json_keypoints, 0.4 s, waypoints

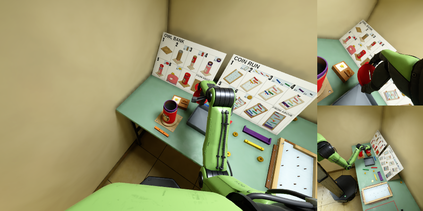R 550 -165 196, 19 -1 -98, 98 -2 19, 70, tips 15 4 125, 24 88 126, 6 90 125, -10 42 56. Base. Camera 121 7 722, 56 5 -83, 9 -100 0
{"arm": {"points": [527.1, -163.6, 313.9, 505.9, -164.3, 187.5, 594.3, -166.1, 204.9], "thumb": [15.0, 3.9, 124.6], "index": [23.9, 88.3, 125.5], "middle": [5.6, 89.6, 125.2], "ring": [-9.9, 42.4, 55.6]}, "base": [0.0, 0.0, 0.000]}

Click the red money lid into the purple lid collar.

{"arm": {"points": [526.8, -163.6, 313.9, 513.1, -164.4, 188.9, 586.9, -166.0, 203.5], "thumb": [16.2, 23.3, 123.8], "index": [22.8, 77.7, 125.5], "middle": [5.8, 79.3, 124.3], "ring": [-9.9, 42.0, 56.4]}, "base": [-48.5, -4.2, 0.179]}
